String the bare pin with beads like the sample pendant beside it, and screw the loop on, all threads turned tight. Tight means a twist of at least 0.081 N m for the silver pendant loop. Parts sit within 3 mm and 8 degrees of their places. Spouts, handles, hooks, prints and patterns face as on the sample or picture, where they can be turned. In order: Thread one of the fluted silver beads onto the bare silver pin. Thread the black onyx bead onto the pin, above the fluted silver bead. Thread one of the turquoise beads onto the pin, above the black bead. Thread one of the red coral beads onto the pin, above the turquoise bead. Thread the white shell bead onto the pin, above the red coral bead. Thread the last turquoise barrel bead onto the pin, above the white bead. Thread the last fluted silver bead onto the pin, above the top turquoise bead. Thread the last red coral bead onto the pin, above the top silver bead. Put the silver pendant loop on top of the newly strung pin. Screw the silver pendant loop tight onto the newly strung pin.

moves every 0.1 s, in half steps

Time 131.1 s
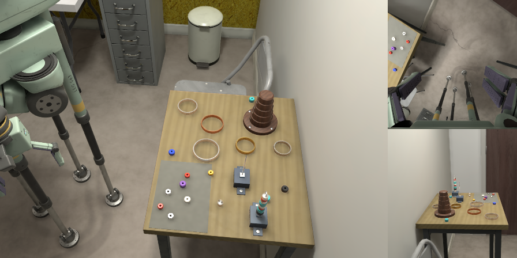C550 R413662354514599495411510455120e326635385

hold
Re500510490
Re503524478
hold
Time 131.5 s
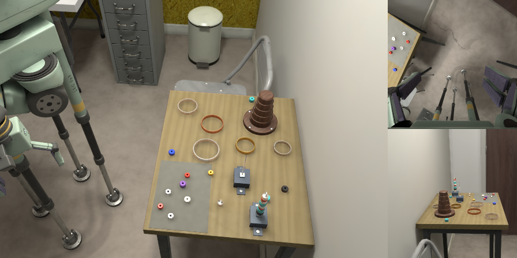C550 R413662354514599495411510455120e326637383

hold
hold
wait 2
B504500504
B515501516
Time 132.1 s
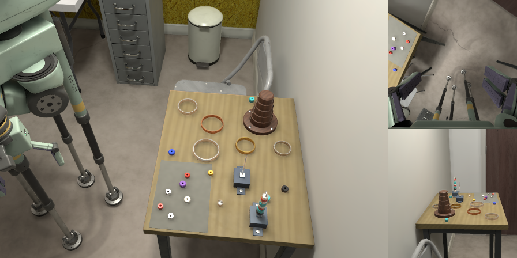C550 R414662354514599495412510455120e327638382

B529503530
B536504538
B532504533
B518502519
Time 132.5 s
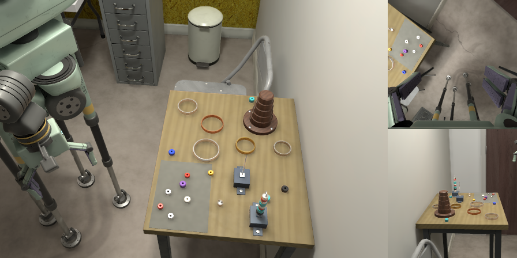C550 R435662353514599497416510447120e345638373

hold
hold
hold
hold
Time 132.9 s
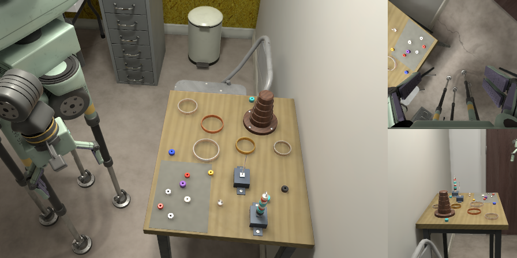C550 R436662353514599497416510446120e347638373

hold
hold
R514498505498502500500
R531498511494506500500
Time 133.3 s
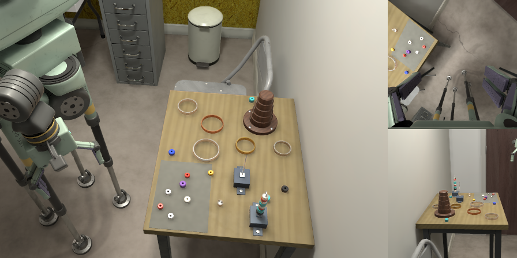C550 R437662354515599496416510446120e347638373

R555496521490508500500e531470483
R575494528486512497500e554478458
R589492530486512497500e579488434
R593492530484514497500e598494425
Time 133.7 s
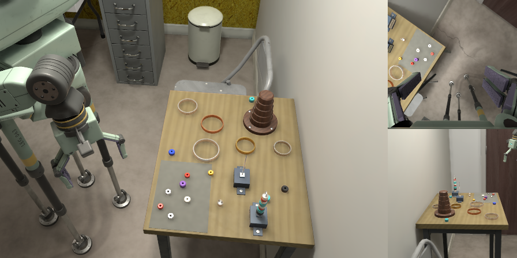C550 R451661359515598487412506452120e358633365

R596490535484514499500e618494421
R594492534482514499500e627494430
R589492530484514499500e620482454
R581494528486512497500e607478473
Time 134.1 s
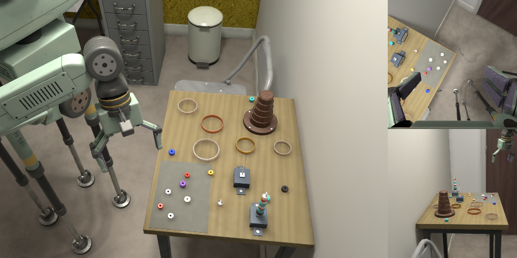C550 R470659366513596474408501461120e383630351

R561494523490510498500e578474492
R541496516492506500500e548476500
R518498505
R506500502
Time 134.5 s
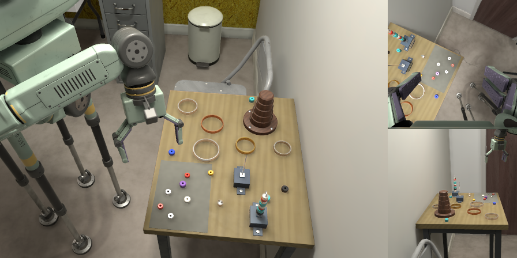C550 R480658369511594467406499466120e395625351

hold
hold
R502516496502496500460
R504534490502490500460
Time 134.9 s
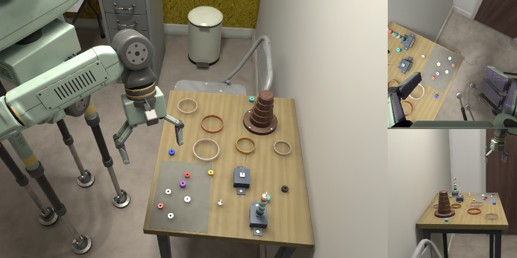C550 R480660369512594469407500464117e395626350

R509558482504482500460
R513574477504476500460
R515590475506472502460
R515596475506470502460
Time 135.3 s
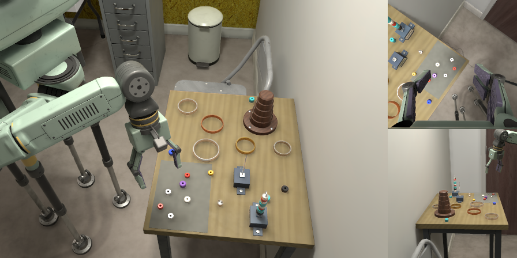C550 R483676364516595474415500448084e393637345

R515596475504468502460
R513594475504468502460
R513592477504470504466
R511584480504474504500e497562488
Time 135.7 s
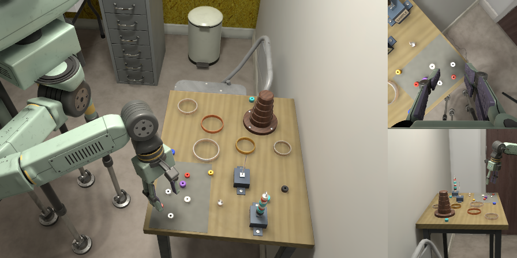C550 R485694359518596480426500432052e391652341

R509564486502482502500e498548492
R504544490e494530496
R502520496e498514498
hold
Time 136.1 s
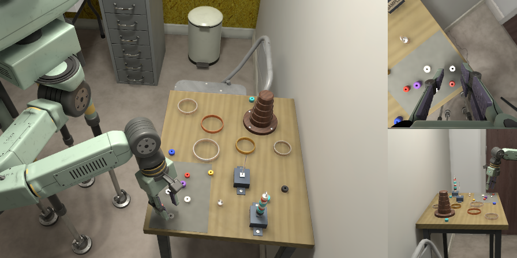C550 R487704357519597483432500427037e390659340

R500500500500500500500
hold
R500502500
R502510498504500504500
R504522496508500508500
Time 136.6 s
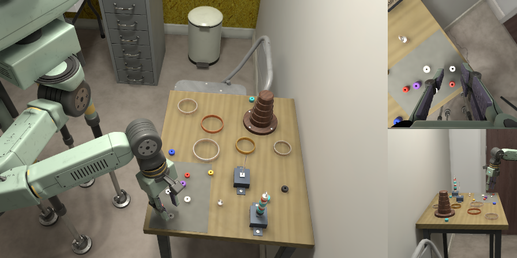C550 R487705357517597484432500427037e391660340

R504532494511500513500
R504536496513500515500
R504534496511500513500
R504528498510500510500
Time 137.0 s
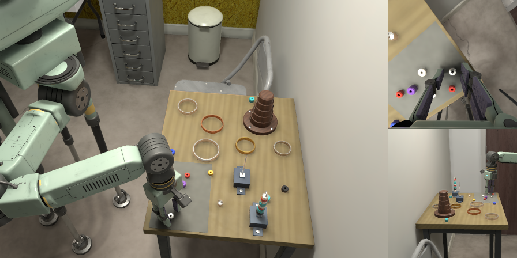C550 R488712356508599493432500427037e396662338

R502516498506500506500
hold
hold
R500502500500500500491
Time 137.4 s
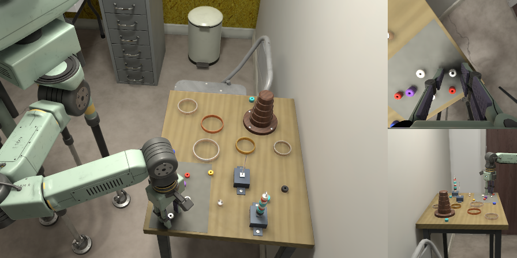C550 R488713356506600495432500427037e397663338

hold
hold
hold
hold
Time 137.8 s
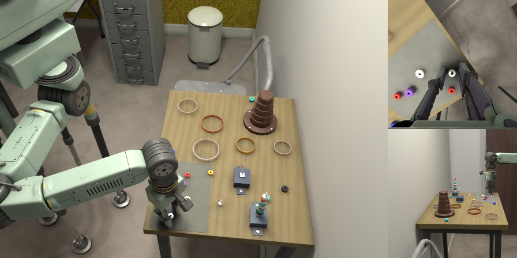C550 R488713356505600495432499427028e397663338

R500502500500500498484
hold
R502502502
hold
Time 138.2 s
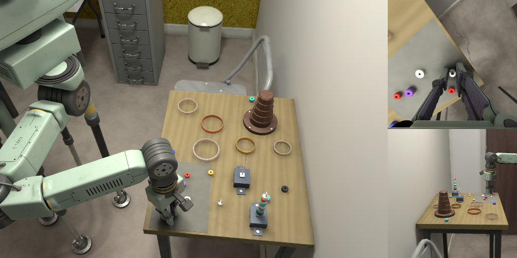C550 R488713356505600495432500427016e397663338

hold
hold
R504492502
R510478506
R523458513500498500500
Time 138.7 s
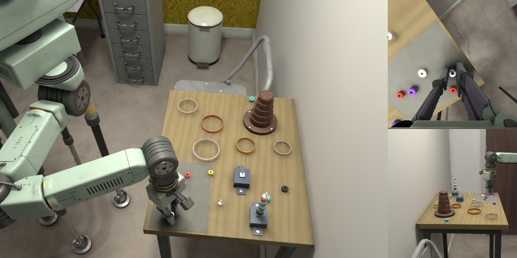C550 R489711356506600495432500427015e398662338

R543442524500494500500
R561432533500492500500
R570430539500488500500
R576432544500486500500
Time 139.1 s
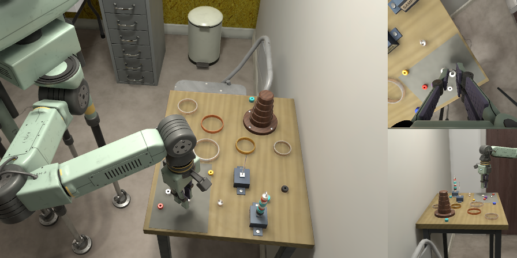C550 R500698363506600495436500423015e412654338

R576438546500488500500
R580440546500488498500
R582442546500486498500
R582446546500486498500
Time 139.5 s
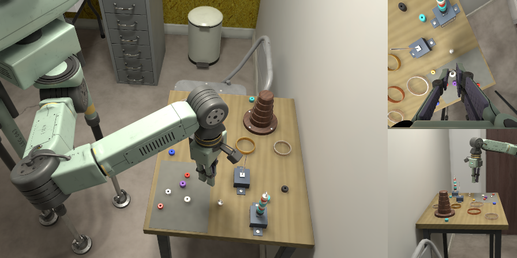C550 R516686372506600496444500417015e430646343

R584450548498488498500
R584458548498488498500e592480540
R580468548500488500500
R568486539500490500500
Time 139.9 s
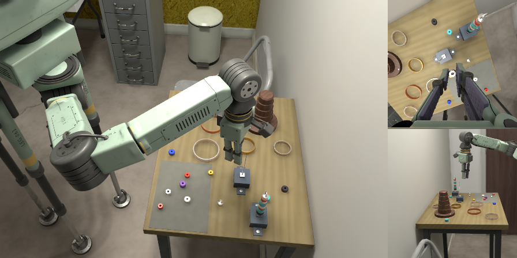C550 R533677382507600496452500413015e449641351

R547506526
R523516513
hold
R502504500
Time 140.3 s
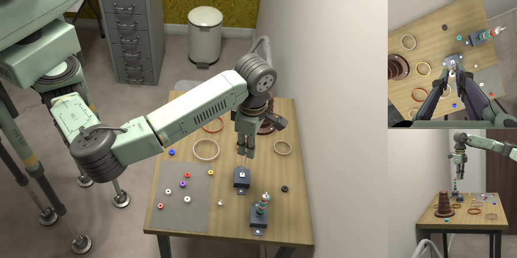C550 R540678386507600496453500411015e455641354

hold
hold
R500508498
R498516498
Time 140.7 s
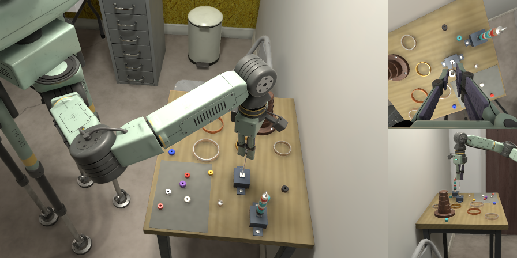C550 R540679386507600496453500411015e455641354

R498520498
R500516498
R500516500
R500520500
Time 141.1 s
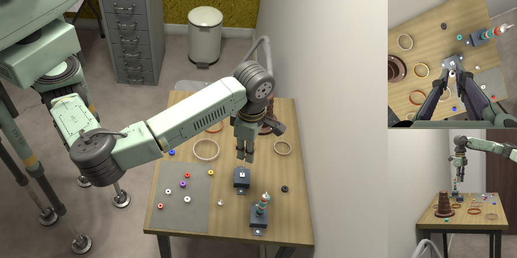C550 R540682386507600496453500412015e455643353

R500532500
R500546500
R500562500
R500572500
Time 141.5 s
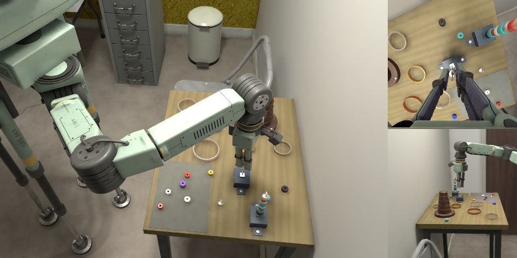C550 R540693386507600496453500411015e454647351

R500572502
R500560500
R500542500
R500526500
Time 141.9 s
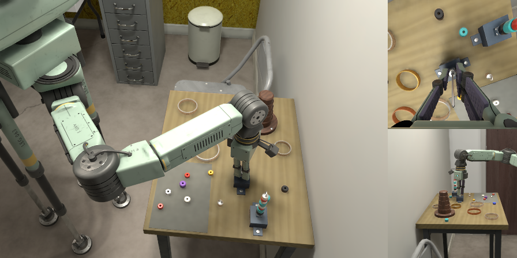C550 R540704386507600496453500412015e454653350

hold
R500504500
hold
hold
R500500500500500500521
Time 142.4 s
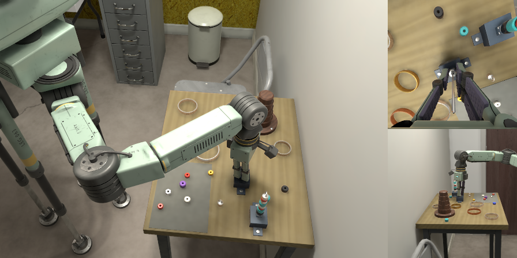C550 R540705386507600496453500412015e454654350

hold
hold
hold
hold
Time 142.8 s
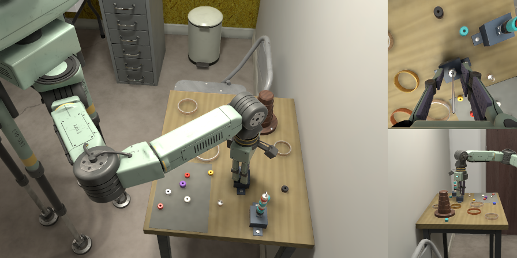C550 R540705386507600496453500412036e454654350

hold
R506494496
R518482491
R537468484498496494500
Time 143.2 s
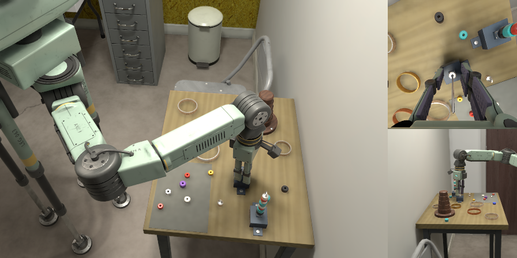C550 R541704385507600496453500412036e455653350

R557458477495490488500
R575462472491484480500
R589482474489482475500
R591512480489482473500
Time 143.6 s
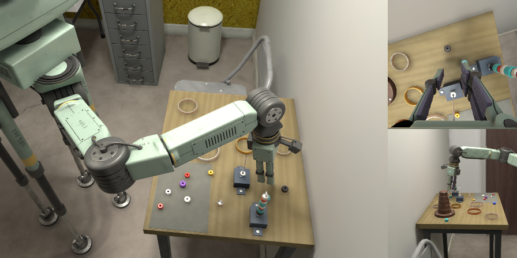C550 R558697379521597492463500407036e460651354

R583542488489482473500
R560554495493486480500
R536550500
R516534501
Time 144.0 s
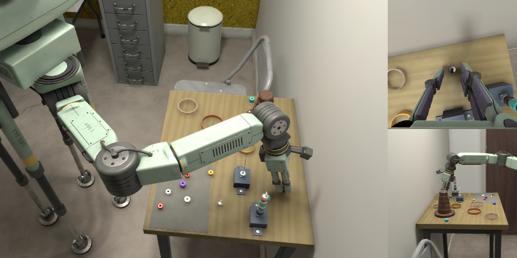C550 R569707378532594490471500404036e463657355

R506518502
hold
hold
hold
R502510496502500506500
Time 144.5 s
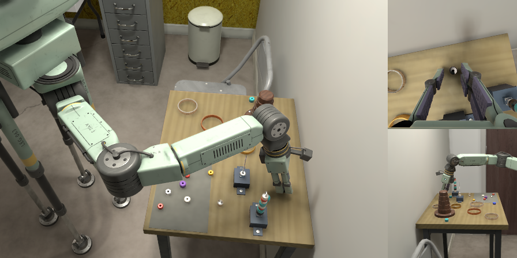C550 R569708379533594490471500404036e464658355

R506520496503500514500
R508526496505500516500
R506522498503500514500
R502512500502500510500
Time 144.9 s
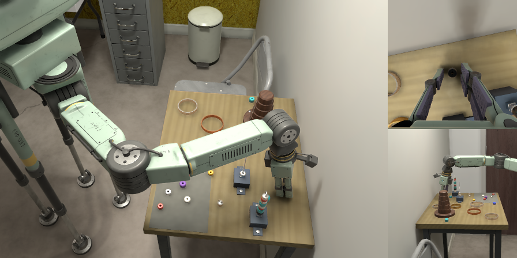C550 R570712378523597493471500404036e469660359

hold
R500500500
R500500500500500500494
R500502500
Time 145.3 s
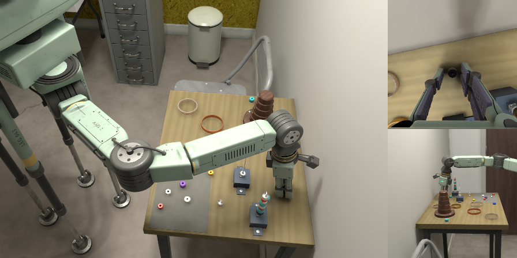C550 R570713378521597493471500404036e470660360

hold
hold
R500502500500500500485
hold
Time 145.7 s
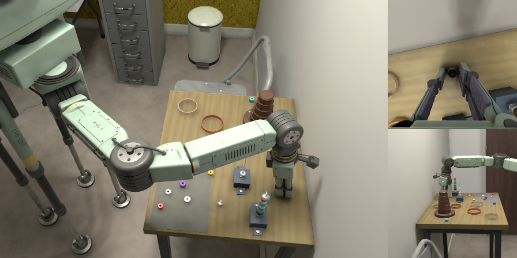C550 R570713378521597493471499404027e470660360

hold
hold
hold
hold
R500498500502500500496
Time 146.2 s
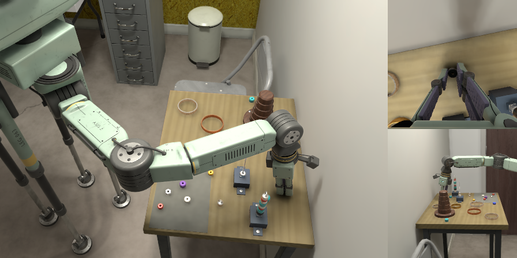C550 R570713378521597493471499404019e470660360

R496484502
R488464503
R474438507
R457422510
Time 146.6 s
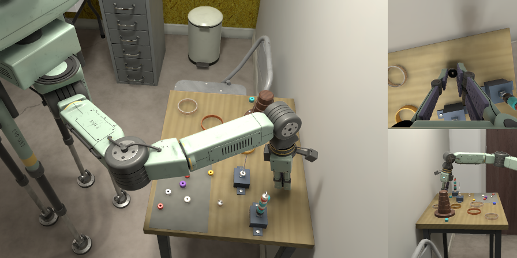C550 R568706379521597494471500404019e468657359

R443412513e461460480
R435410515500500500500
R429414517
R427420519
